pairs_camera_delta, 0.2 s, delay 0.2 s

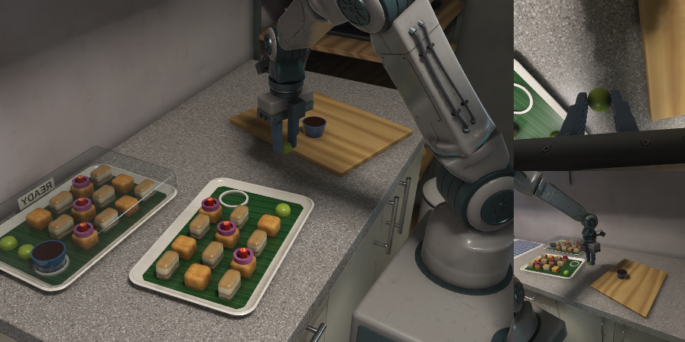R 59 -57 1221, 1 84 54, 80 -33 50, 28. Camera 682, 0 -85 -53

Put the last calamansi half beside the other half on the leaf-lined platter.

position x=-39 y=+56 z=-76 rotation rx=-0.2 ry=+0.0 rz=-0.1 grip=-2
